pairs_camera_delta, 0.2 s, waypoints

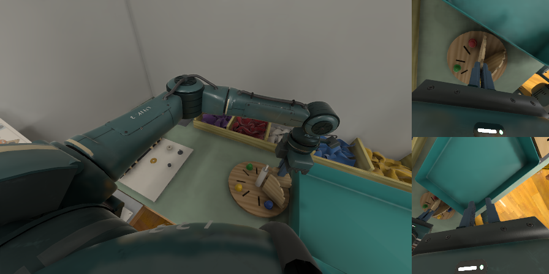R 466 127 198, -1 74 68, 56 57 -61, 24. L 246 112 447, 0 73 68, -21 67 -72, 4. Base. Head 26 43. Camera 1329, 0 -73 -68

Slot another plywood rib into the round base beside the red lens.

R: position x=+0 y=+0 z=+0 | L: position x=+0 y=+3 z=+3 grip=-4 | base forward=+0 left=+0 turn_left=+0.0 | head pan=-0.1 tilt=-0.2
